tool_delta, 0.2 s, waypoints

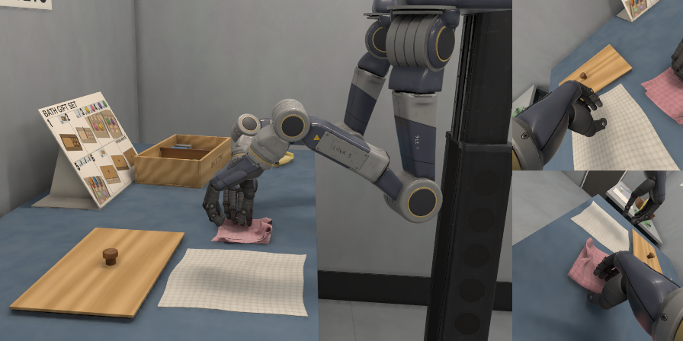R -11 453 1252, 4 100 -7, -9 -7 -99, 36, tips 15 21 124, 21 72 125, 4 72 125, -13 73 122, -28 75 109. L -44 367 1020, 0 100 5, 100 0 -9, 24, tips 15 -27 124, 21 -66 125, 4 -67 125, -12 -66 122, -27 -69 109. Base. Camera 475, 0 26 97, 100 -2 0

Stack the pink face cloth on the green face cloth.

R500499505500500500500t501500500i500500500m500500500r500500500l500500500 L500500501500500500499t500500500i500500500m500500500r500500500l500500500 B500501500
